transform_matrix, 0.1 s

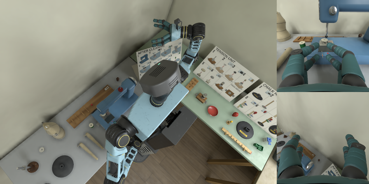R 303 -266 619, 78 56 -28, 61 -79 10, 112, tips 19 -66 131, 19 66 131, -19 66 131, -19 -66 131. L 187 167 83, 99 -1 -13, -1 -100 0, 17, tips 19 17 131, 19 -16 131, -19 -17 131, -19 16 131. Base. Camera -2 308 1290, 18 -35 -92, -73 -68 12
right matrix: 0.167 0.606 0.777 0.303 0.245 -0.789 0.563 -0.266 0.955 0.096 -0.280 0.619; gripper: 0.112; thumb: 0.019 -0.066 0.131; index: 0.019 0.066 0.131; middle: -0.019 0.066 0.131; ring: -0.019 -0.066 0.131
left matrix: 0.133 -0.007 0.991 0.187 -0.004 -1.000 -0.007 0.167 0.991 -0.003 -0.133 0.083; gripper: 0.017; thumb: 0.019 0.017 0.131; index: 0.019 -0.016 0.131; middle: -0.019 -0.017 0.131; ring: -0.019 0.016 0.131
base: 0.000 0.000 0.000

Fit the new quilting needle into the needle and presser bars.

right matrix: 0.168 0.606 0.778 0.303 0.245 -0.790 0.563 -0.266 0.955 0.097 -0.281 0.619
left matrix: 0.135 -0.007 0.991 0.187 -0.004 -1.000 -0.006 0.167 0.991 -0.003 -0.135 0.075; gripper: 0.018; index: 0.019 -0.017 0.131; ring: -0.019 0.017 0.131
